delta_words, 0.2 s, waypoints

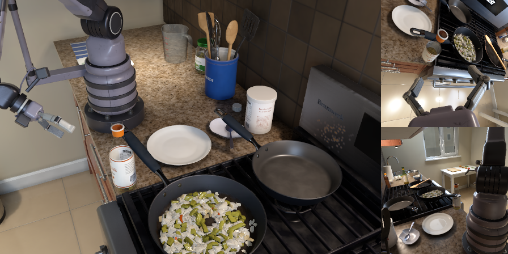R -280 493 671, 75 67 0, 53 -59 -61, 92. Camera 714, 0 58 82, 100 0 0

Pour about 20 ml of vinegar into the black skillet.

R left 24 down 36 away 8 tipaway 10 cw 14 tipright 7
